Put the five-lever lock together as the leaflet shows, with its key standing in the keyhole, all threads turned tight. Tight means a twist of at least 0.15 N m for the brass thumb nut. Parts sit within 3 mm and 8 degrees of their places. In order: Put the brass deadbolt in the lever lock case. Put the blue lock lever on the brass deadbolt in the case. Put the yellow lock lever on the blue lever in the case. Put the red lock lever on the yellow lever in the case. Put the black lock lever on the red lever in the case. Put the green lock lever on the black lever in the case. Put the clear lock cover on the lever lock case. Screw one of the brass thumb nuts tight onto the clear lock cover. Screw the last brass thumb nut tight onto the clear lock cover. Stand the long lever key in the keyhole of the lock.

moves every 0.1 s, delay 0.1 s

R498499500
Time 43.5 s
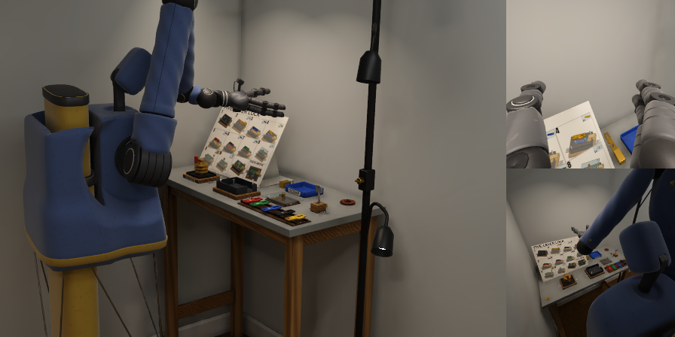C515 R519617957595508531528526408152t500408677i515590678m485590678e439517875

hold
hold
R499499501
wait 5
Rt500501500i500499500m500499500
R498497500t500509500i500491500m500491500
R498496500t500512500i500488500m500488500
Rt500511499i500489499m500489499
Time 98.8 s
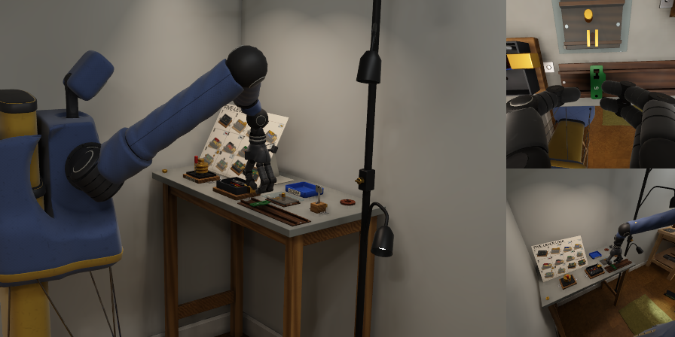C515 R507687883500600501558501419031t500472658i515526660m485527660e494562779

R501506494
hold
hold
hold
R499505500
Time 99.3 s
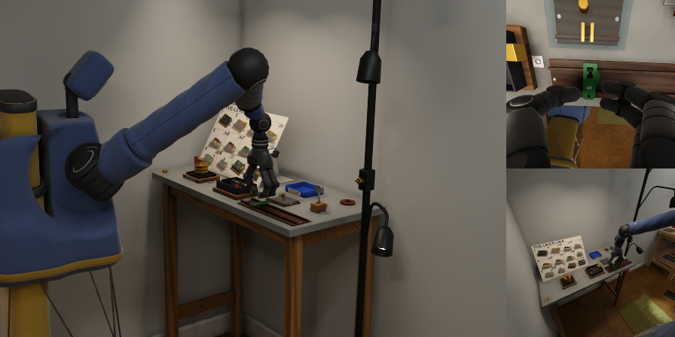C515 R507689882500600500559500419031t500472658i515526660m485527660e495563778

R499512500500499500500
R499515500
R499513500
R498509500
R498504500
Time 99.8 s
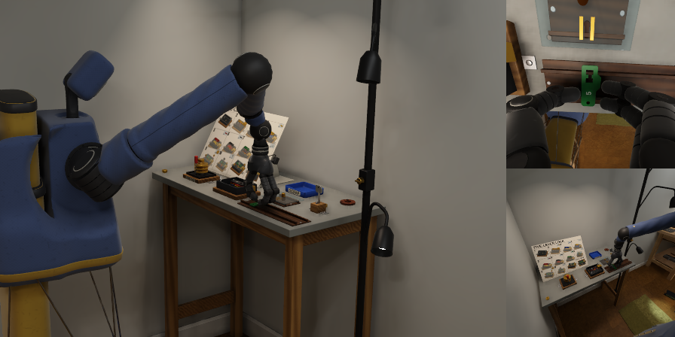C515 R507696881500600500560500420031t500472658i515526660m485527660e498566779

R499501501
hold
hold
Rt500506500i500496500m500496500
Rt500507500i500489500m500488500
Ri500489500
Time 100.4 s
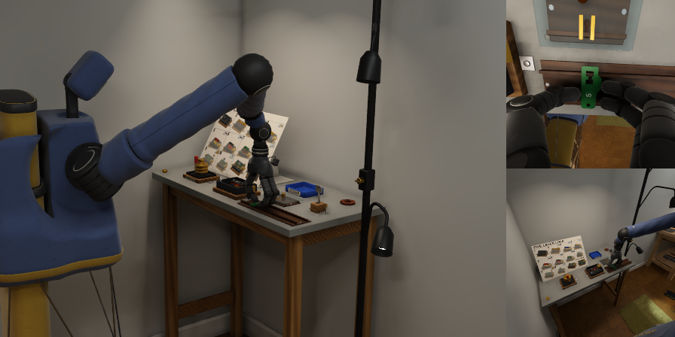C515 R507696882500600500560500420024t500476659i515523661m485522660e498567780

Rt500499500i500500499m500495500
Rt500500498i500498498m500501499
Rt500503497i500497497m500500498
Rt500505497i500495498m500498498
hold
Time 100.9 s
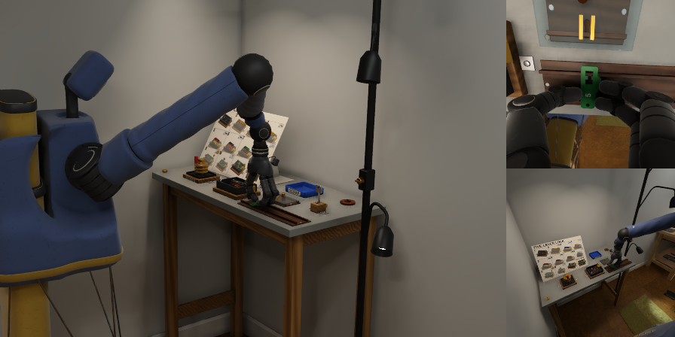C515 R507696882500600500560500420022t500475658i515522660m485517659e498567780

Rt500506498i500494498m500497499
hold
hold
hold
R499492502500501499500
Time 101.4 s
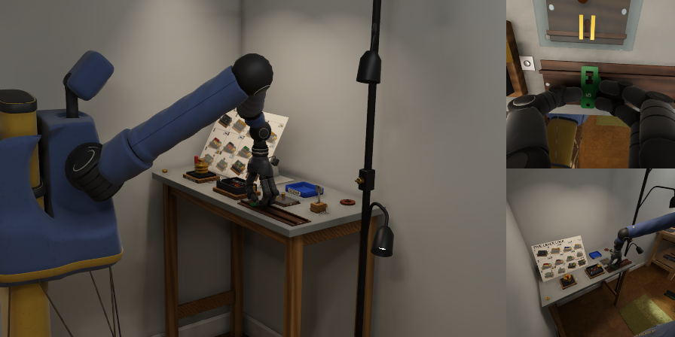C515 R507696882500600500560500420021t500476659i515523661m485517659e498567780

R498484507500504499500
R490477518504513496500e493490503
R482475529508523492500e495493502
R477477533513529490500e501502499
R477482532517531490500
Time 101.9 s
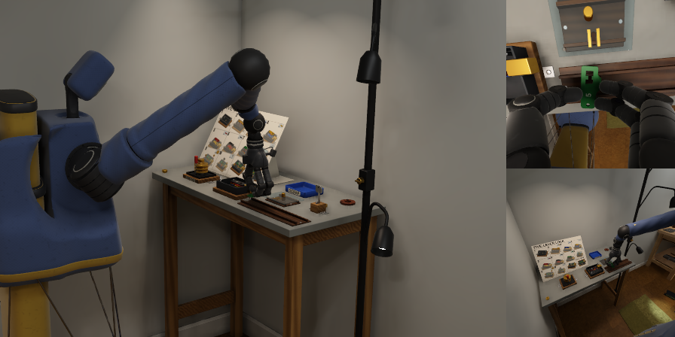C515 R503687891509599508538503408021t500476659i515523661m485517659e496563781

R478486531517533494500
R476487532516535500500
R476489537513538506500e500497529
R476491540506540512500e500497543
R478495542500539516500e500502555
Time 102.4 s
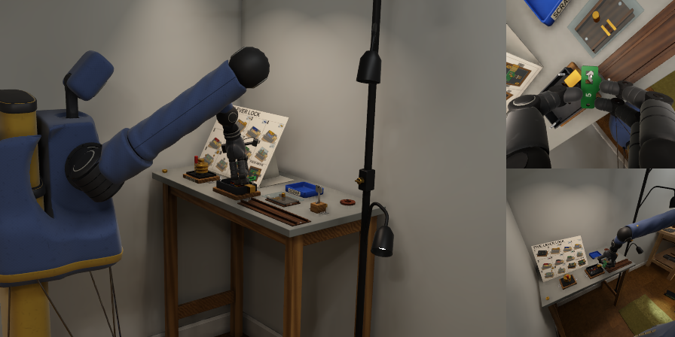C515 R491680909522595521474527407021t500476659i515523661m485517659e495561795

R483501542495536517500e501508561
R490507537493529514500e501512558
R497513531494522509500
R502515522496515505500
R503512513498509502500
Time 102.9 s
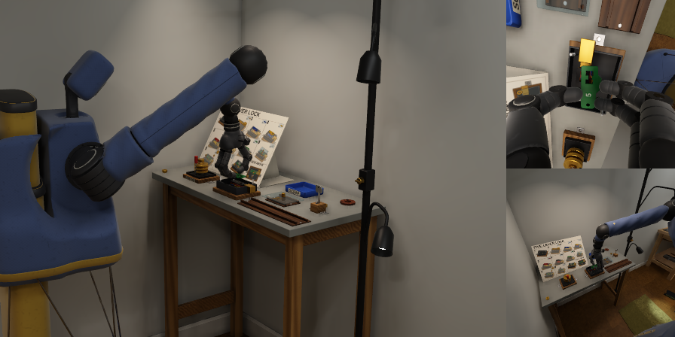C515 R485685929505600502422505437021t500476659i515523661m485517659e495567822

R502507507
hold
R499499501501500499500
hold
hold
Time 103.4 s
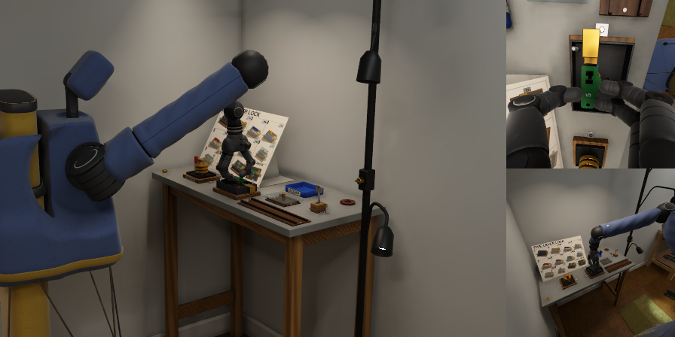C515 R486687931505600502420505440021t500476659i515523661m485517659e496569825

R499500500
R499501500499500501500
R499502500m500496498
R499502501
R498502501
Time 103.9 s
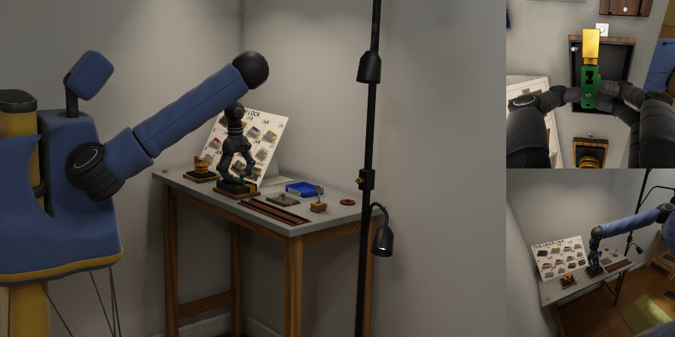C515 R486688931504600501420504440021t500476659i515523661m485517659e496570825

R498501500
R499501500
R499501500
hold
hold
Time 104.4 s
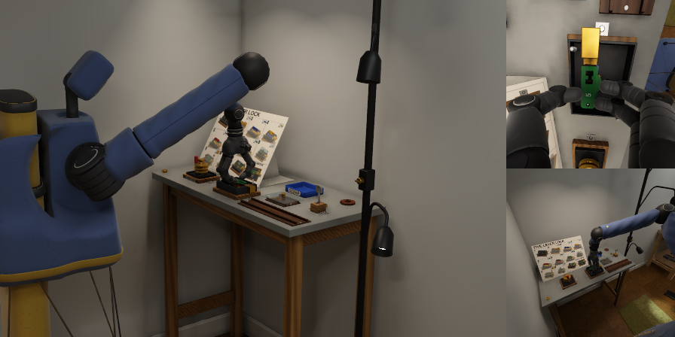C515 R486689931504600501420504440021t500476659i515523661m485517659e497570825

R499499501
hold
Rt500504498i500495499m500497498
Rt500501499i500498499m500499499
Rt500499500i500501500m500501500
Rt500498500i500503500m500503500
Rt500496500i500504500m500504500
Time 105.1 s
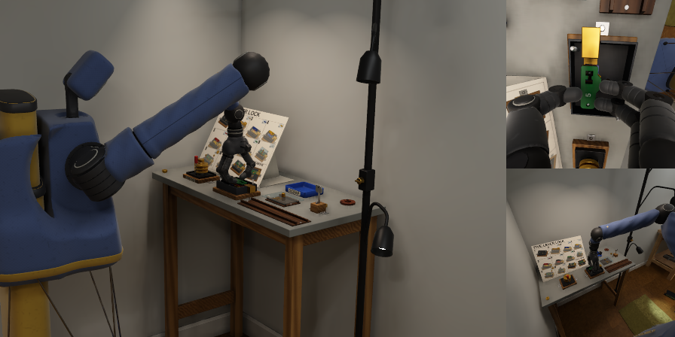C515 R486689931504600501420504440023t500475659i515523661m485518659e497570825

Rt500498500i500502500m500506501
Ri500500499
Rt500501500
R499497500m500502500
R499490500t500501500m500501500
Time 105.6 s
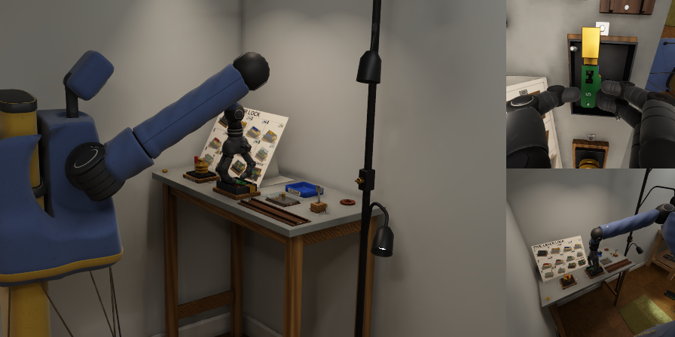C515 R486689931504600501420504440028t500473659i515525660m485524660e497570825

R501483498501503499500t500505500i500496500m500496500
R512478490505512497500t500506500i500495500
R525477482510523495500i500495500m500495500e507497456
R532482476515531494500t500499500i500499500m500499500e512503444
R533488475518535493500t500501498i500498499m500498499e514510442
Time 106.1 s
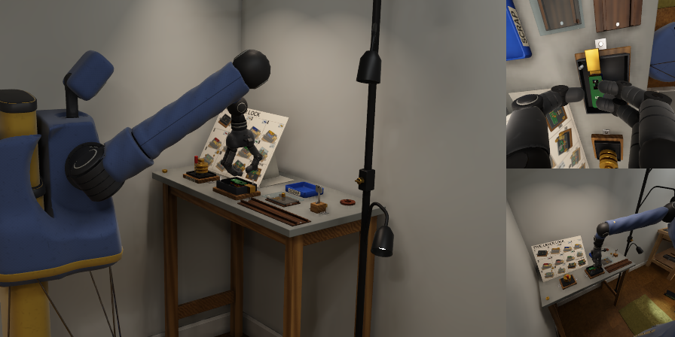C515 R496679924513598513406516469018t500479659i515520660m485519660e499568808

R534493475517539496500t500499499i500499500m500499500e513515450
R534496476513542502500t500502499i500498499m500498499e511516461
R536499477506542509500t500501501i500499501m500500501e510516478
R536503479500540514500t500501500i500499500m500499500e504506495
R534506480495536516500t500499501i500500501m500501501e499498509
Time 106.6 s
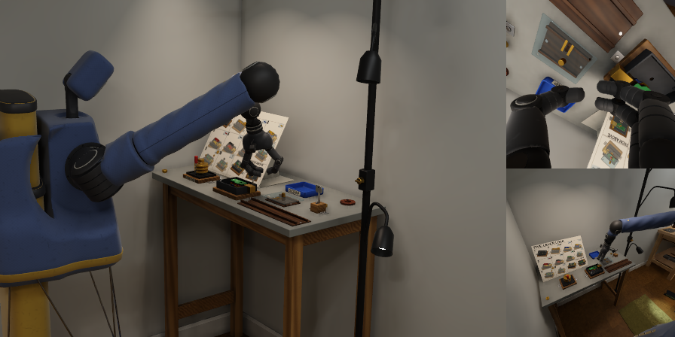C515 R516679911518597516411509545016t500479658i515518660m485518660e504574791

R531508482492531516500t500501500e497494518
R526512484492526513500e498497520
R521515487494520509500t500501500e502505516
R513514491496512504500e505510508
R506511495498506501500e506509504
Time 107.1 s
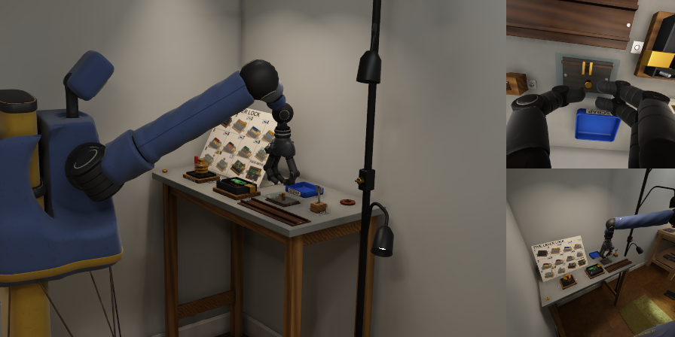C515 R529686903500600500438500578016t500480658i515519661m485519660e503574798

R501505499e504505502
Re502503501
R498499501
hold
R499500500
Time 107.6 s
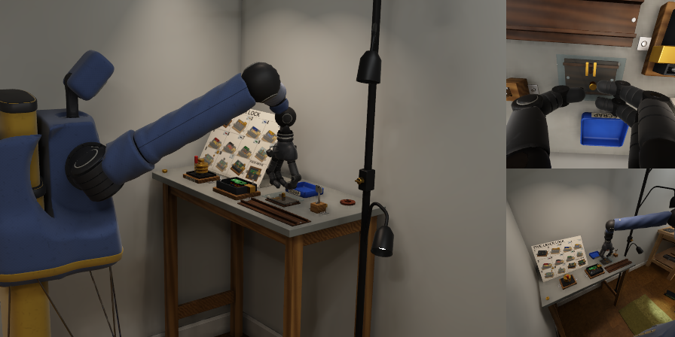C515 R530688902500600500439500579016t500480658i515519661m485519660e504575798

R499506500
R499512500500501500500
R499515501
R499515501t500504501i500495500m500496500
R499510500i500494500m500495500
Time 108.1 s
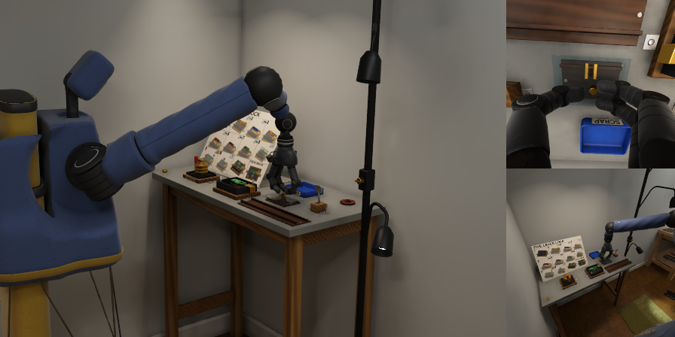C515 R530694903500600500440500580014t500481659i515518661m485518660e506579799

R499505500t500504500i500494499m500495500
Rt500504500i500494500m500495500
Rt500504500i500495500m500495500
Rt500504500i500495500m500495500
Rt500499500m500495500
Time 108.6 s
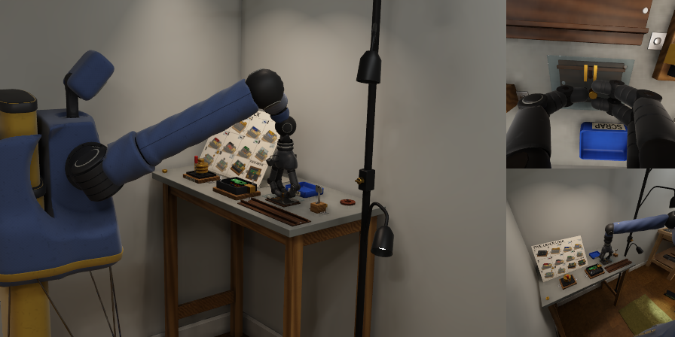C515 R530696903500600500440500580001t500487659i515510661m485511661e507580799

Rt500501498i500498498m500499498
Rt500504496i500497497m500498497
R498499500i500497497m500498497
Rt500504498i500498499m500498499
Ri500497499
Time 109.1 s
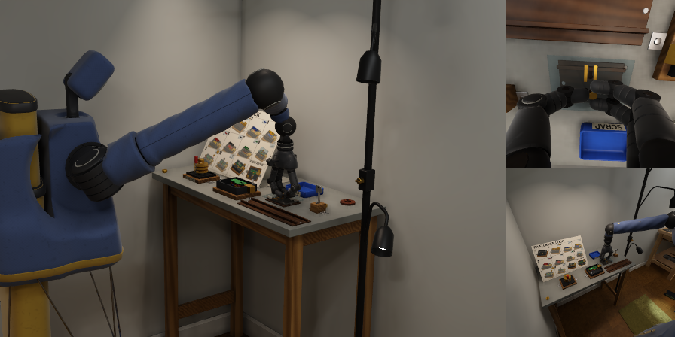C515 R530696902500600500440500580000t500487658i515508659m485510659e507580799

hold
R499497501m500497499
R499489501e497495499
R496479501501500499500e494489497
R487466506504500495500e491484487
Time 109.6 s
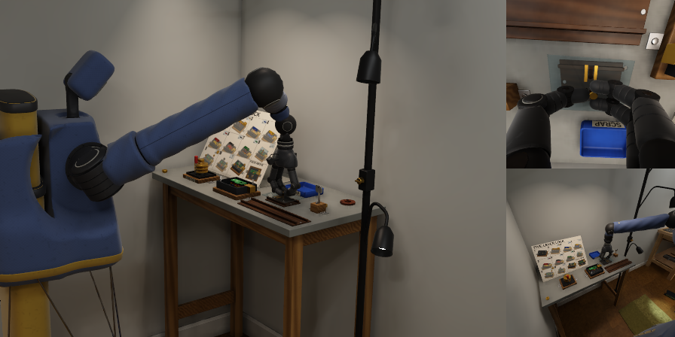C515 R530692903500600500440500580000t500487658i515508659m485509659e505577798

R477458512508500490500e489481480
R465461517511499487500t500505498i500497499m500497499e489482477
R455468523513499487500i500496498m500496498e490485484
R450479528508499494500t500505497e492489506
R450488531500499503500t500505497m500496498e494491529
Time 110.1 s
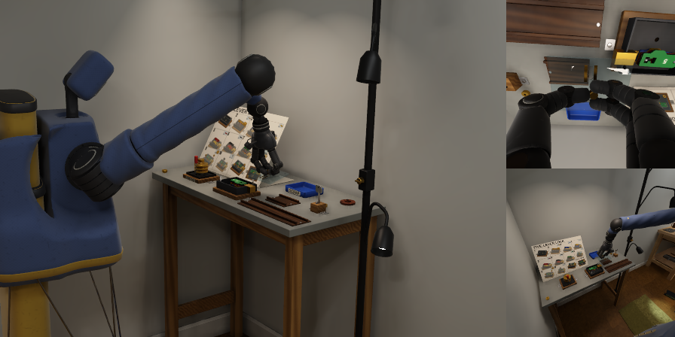C515 R511674913519597518439498579000t500488658i515508659m485509659e499567792

R452498533492499510500i500496498e495495550
R455506530487499514500e494500560
R463512524488499512500e496506554
R473516517492500508500e499510541
R483516510496500505500e502510525
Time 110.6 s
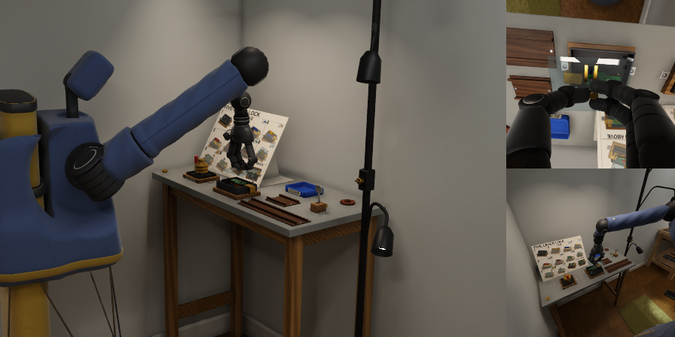C515 R489678926502600501438500579000t500488658i515507659m485509659e496566818

R490512505e504509513
R495506502
hold
hold
hold
R498499501498501501500
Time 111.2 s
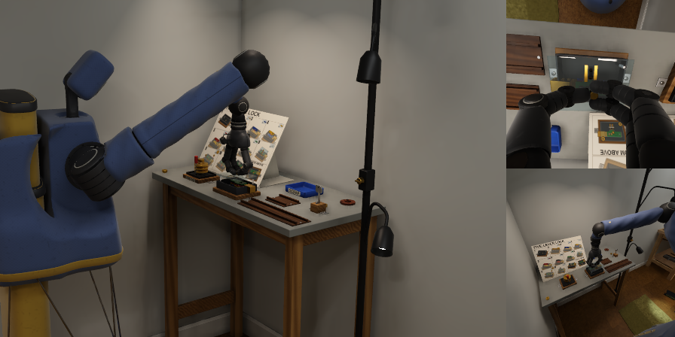C515 R487682928499600500438500579000t500488658i515507659m485509659e497568821

R499500501497503503500e495497510
R499501501497503503500
R499502501498501501500e494494507
R499504500e495495505
R498504500e499500502
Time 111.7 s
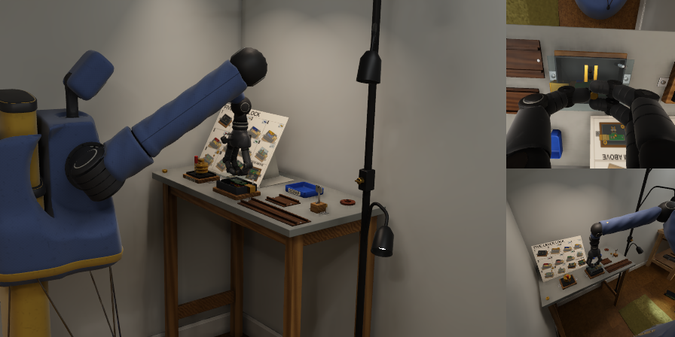C515 R487684928496600496441501580000t500488658i515507659m485509659e494565825

R499504500e502504501
R500504500
R499504500
R498504500
R498504500
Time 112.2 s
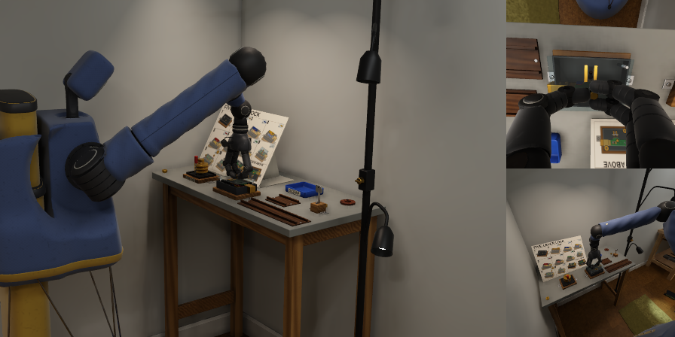C515 R487687928496600496440501580000t500488658i515507659m485509659e494567825

R499504501
R499503501
hold
hold
R500500501
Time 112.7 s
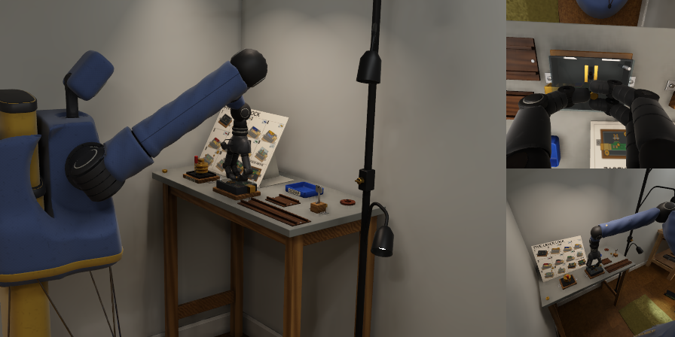C515 R487688928496600496441501580000t500488658i515507659m485508658e495568825

hold
R500499501t500502499i500500499m500500499
Rt500496500i500507500m500506501
R500498501t500491502i500511501m500510502
R499496501t500491502i500511501m500510502
R498490502t500493501i500510501m500510502
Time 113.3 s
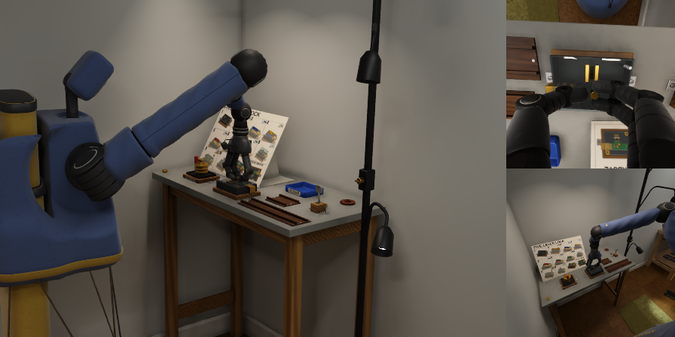C515 R487688928496600496440501580012t500481659i515516660m485516660e495568825

R496483502501499499500t500497500m500504501
R487478506507492495500t500495500i500506500m500506500
R478476510514485490500t500496500i500504500e495484474
R475477511519479486500e495484467
R476479511520477483500m500501500
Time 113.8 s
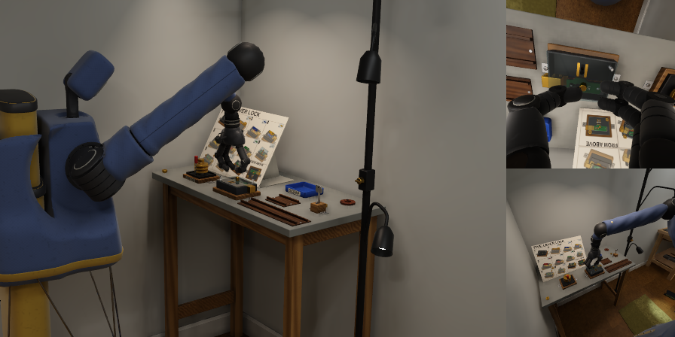C515 R481677932509599514426497567026t500475659i515524660m485524660e492560816

R477482511519478482500
R479483511517480482500
R481485510514483483500
R483487509511487486500e494492492
R485490508507492491500e494493498
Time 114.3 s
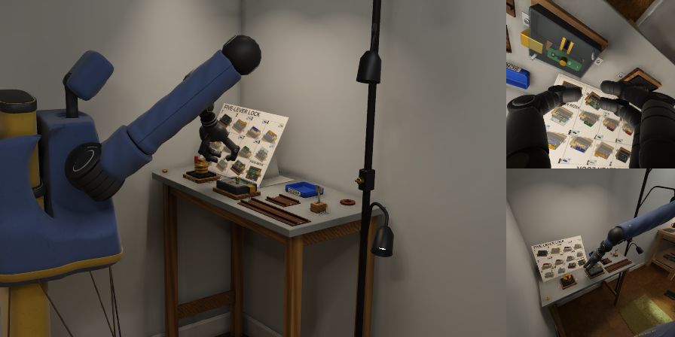C515 R470668939528583548408510537027t500475659i515524660m485524660e489555807

R488493506503496495500e497497502
R493496503
hold
R499499500501500500500
hold
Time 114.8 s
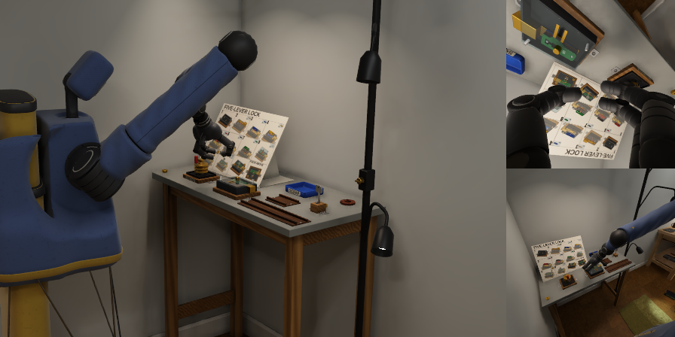C515 R468667939529581551407511535027t500475659i515524660m485524660e487553807

hold
B500500501
B500500511
B500500528
B500500543
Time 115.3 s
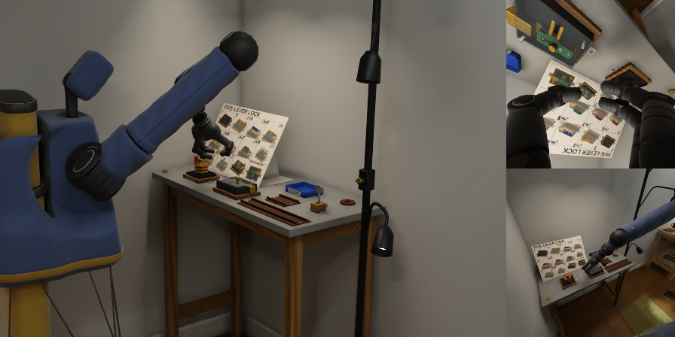C515 R464667944527581552406511531027t500475659i515524660m485524660e489554813

B500500547
B500500541
B500500525
hold
R499498499
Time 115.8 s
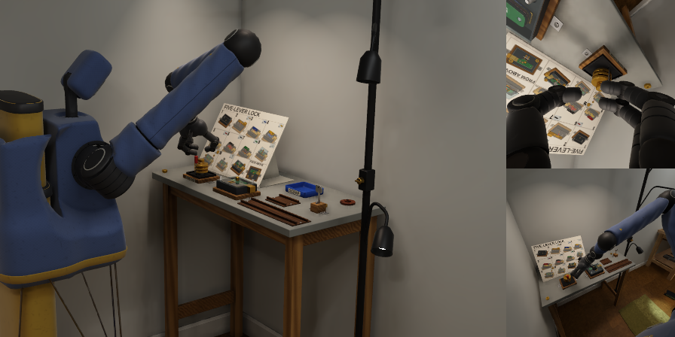C515 R451667958521581555403511520027t500475659i515524660m485524660e490553830

hold
hold
hold
R492496507499499499500
R485495514497496499500
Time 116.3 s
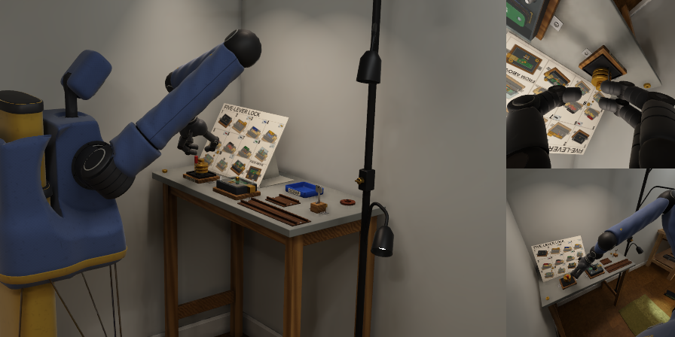C515 R450666959521581555403512520027t500475659i515524660m485524660e490553831

R474500526492491498500e485497534
R466508537487486497500e477498550
R461514543484481497500e473502559
R460517544482477498500e472507562
R461519543482475499500e470512563
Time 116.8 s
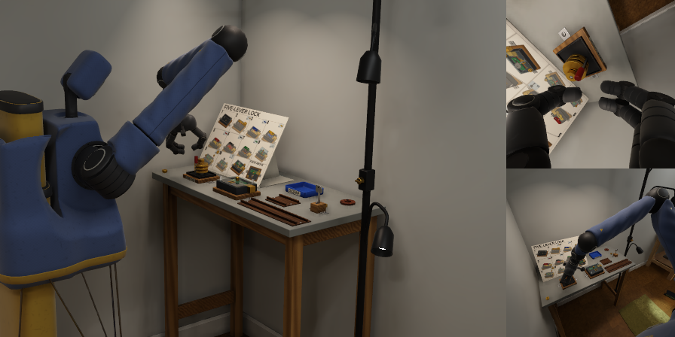C515 R430673980509593535403516482027t500475659i515524660m485524660e476552858

R461523542482474501500e467516563
R463525541484475502500e466520561
R466526538487477503500e467522556
R471526530491482503500
R478523523494488502500
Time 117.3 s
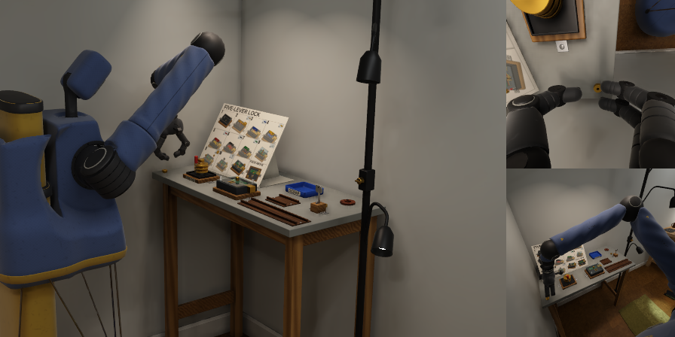C515 R413686998496599511417503444027t500475659i515524660m485524660e457562889

R487518514497493501500
R492513508499496501500
R496505503
hold
hold
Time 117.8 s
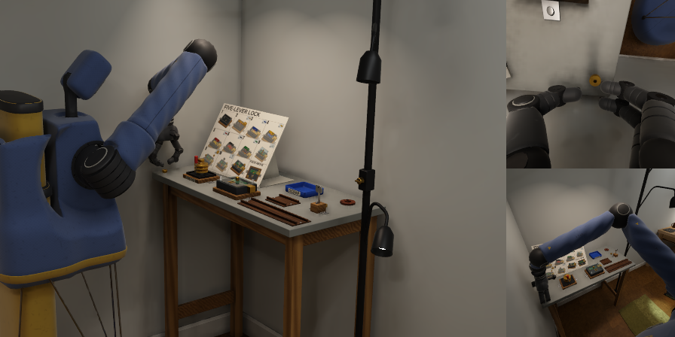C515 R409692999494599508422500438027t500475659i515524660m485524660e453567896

hold
hold
R500500499
R500500498
hold
hold
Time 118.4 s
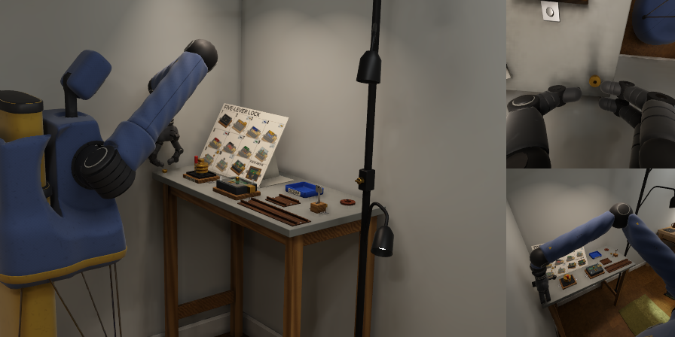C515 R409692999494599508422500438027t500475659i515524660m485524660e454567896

hold
R499501496
R500503494
R500506495
R500508496
R499511498
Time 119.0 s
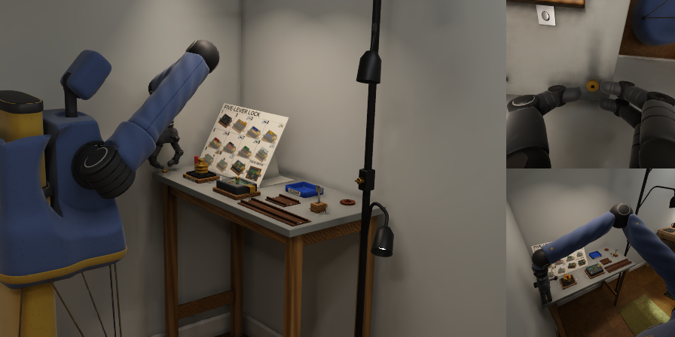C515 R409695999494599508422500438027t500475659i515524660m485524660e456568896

R499512499t500505500i500496500m500496500
R499509499t500511500i500489500m500489500
R500505500t500502499i500499500m500499500
Rt500501500i500498500m500498500
Rt500498500i500499500m500499500
